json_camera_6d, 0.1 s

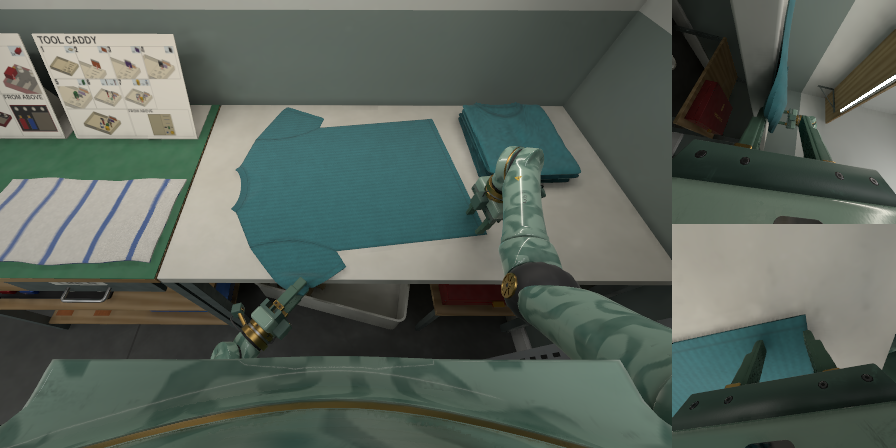R 382 -10 737, 1 53 85, 13 84 -52, 53. L -81 150 640, 65 -65 41, 0 -53 -85, 44. Base. Head 0 58. Camera 1445, 0 -53 -85
{"right": {"position": [0.382, -0.010, 0.737], "rotation": [0.992, -0.113, 0.063, 0.130, 0.842, -0.523], "gripper": 0.053}, "left": {"position": [-0.081, 0.150, 0.640], "rotation": [-0.764, -0.546, 0.344, -0.001, -0.532, -0.847], "gripper": 0.044}, "base": [0.000, 0.000, 0.000], "head": [0.001, 1.013]}

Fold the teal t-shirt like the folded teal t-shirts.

{"right": {"position": [0.382, -0.010, 0.737], "rotation": [0.992, -0.113, 0.063, 0.130, 0.842, -0.523], "gripper": 0.053}, "left": {"position": [-0.082, 0.148, 0.643], "rotation": [-0.764, -0.546, 0.344, -0.001, -0.532, -0.847], "gripper": 0.035}, "base": [0.000, 0.000, 0.000], "head": [0.000, 1.013]}
